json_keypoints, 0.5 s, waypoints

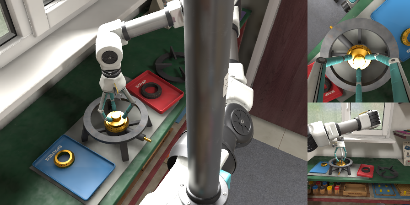R 467 -281 106, -1 0 -100, 93 37 -1, 43, tips 0 -28 200, 24 14 199, -24 14 199. Base. Camera -47 271 966, 37 -58 -73, -83 -56 2
{"arm": {"points": [467.4, -280.8, 226.0, 437.5, -293.1, 106.2, 496.1, -269.5, 105.8], "thumb": [0.0, -28.2, 199.8], "index": [23.9, 14.0, 199.5], "middle": [-24.2, 14.3, 199.5]}, "base": [0.0, 0.0, 0.000]}

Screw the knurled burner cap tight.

{"arm": {"points": [466.5, -279.6, 225.4, 441.4, -289.2, 105.5, 490.2, -270.7, 105.2], "thumb": [0.0, -21.2, 199.8], "index": [19.9, 11.0, 199.5], "middle": [-20.2, 11.3, 199.5]}, "base": [0.0, -0.1, 0.000]}
